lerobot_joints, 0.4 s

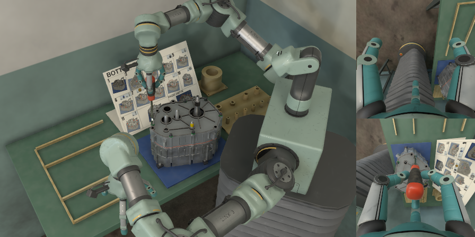R joints 121 17 -104 79 -97 112 -88, 522 -69 373, 0 0 -100, 35 -94 0, 27, tips 0 -22 146, 19 10 146, -18 10 146. L joints 117 67 -97 111 -120 128 -11, 409 369 312, 0 0 -100, 98 -19 0, 142, tips 0 82 146, 71 -41 147, -71 -41 147. Torso joints 351. Base. Camera 53 927 1295, 24 -67 -70, -94 -35 0
{"right_j1.pos": 121.3, "right_j2.pos": 16.8, "right_j3.pos": -104.1, "right_j4.pos": 79.0, "right_j5.pos": -97.0, "right_j6.pos": 112.2, "right_j7.pos": -88.1, "right_grip.pos": 19, "right_thumb_x.pos": 0.0, "right_thumb_y.pos": -22.3, "right_thumb_z.pos": 146.1, "right_index_x.pos": 18.7, "right_index_y.pos": 10.2, "right_index_z.pos": 146.3, "right_middle_x.pos": -17.9, "right_middle_y.pos": 10.4, "right_middle_z.pos": 146.0, "left_j1.pos": 116.8, "left_j2.pos": 66.9, "left_j3.pos": -96.8, "left_j4.pos": 111.4, "left_j5.pos": -119.6, "left_j6.pos": 128.2, "left_j7.pos": -11.3, "left_grip.pos": 100, "left_thumb_x.pos": 0.0, "left_thumb_y.pos": 81.7, "left_thumb_z.pos": 146.4, "left_index_x.pos": 70.6, "left_index_y.pos": -40.9, "left_index_z.pos": 146.8, "left_middle_x.pos": -71.4, "left_middle_y.pos": -41.3, "left_middle_z.pos": 146.8, "t1.pos": 351.1, "forward.pos": 0.0, "left.pos": 0.0, "turn_left.pos": 0.0}

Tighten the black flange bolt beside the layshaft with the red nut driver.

{"right_j1.pos": 120.1, "right_j2.pos": 17.0, "right_j3.pos": -101.9, "right_j4.pos": 78.8, "right_j5.pos": -99.5, "right_j6.pos": 114.4, "right_j7.pos": -20.9, "right_grip.pos": 8, "right_thumb_x.pos": 0.0, "right_thumb_y.pos": -12.4, "right_thumb_z.pos": 141.9, "right_index_x.pos": 6.3, "right_index_y.pos": 2.9, "right_index_z.pos": 139.9, "right_middle_x.pos": -7.3, "right_middle_y.pos": 3.6, "right_middle_z.pos": 140.6, "left_j1.pos": 116.8, "left_j2.pos": 67.0, "left_j3.pos": -96.7, "left_j4.pos": 111.5, "left_j5.pos": -119.6, "left_j6.pos": 128.2, "left_j7.pos": -11.3, "left_grip.pos": 100, "left_thumb_x.pos": 0.0, "left_thumb_y.pos": 81.7, "left_thumb_z.pos": 146.8, "left_index_x.pos": 70.5, "left_index_y.pos": -40.8, "left_index_z.pos": 146.8, "left_middle_x.pos": -71.1, "left_middle_y.pos": -40.8, "left_middle_z.pos": 146.7, "t1.pos": 351.2, "forward.pos": 0.0, "left.pos": -0.1, "turn_left.pos": 0.0}
